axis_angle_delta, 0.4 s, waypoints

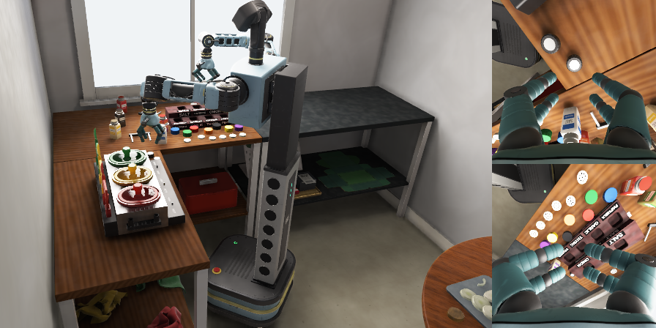R 418 -282 279, -1 0 -100, 100 -1 -1, 24, tips 19 -20 109, 19 20 109, -19 20 109, -19 -20 109. L 525 75 88, 0 0 -100, 97 23 0, 50, tips 19 33 131, 19 -33 131, -19 -33 131, -19 33 131. Base. Camera -528 1615 1013, 30 -82 -49, -92 -38 6

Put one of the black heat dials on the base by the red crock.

right position: 0.0 0.0 0.0; thumb: 0.0 -0.1 0.0; index: 0.0 0.1 0.0; middle: 0.0 0.1 0.0; ring: 0.0 0.0 0.0
left position: 0.1 -0.1 -6.9; gripper: 4.6; thumb: 0.0 -0.2 0.1; index: 0.0 0.2 0.0; middle: 0.0 0.2 0.0; ring: 0.0 -0.2 0.0
base: 0.0 0.0 0.0
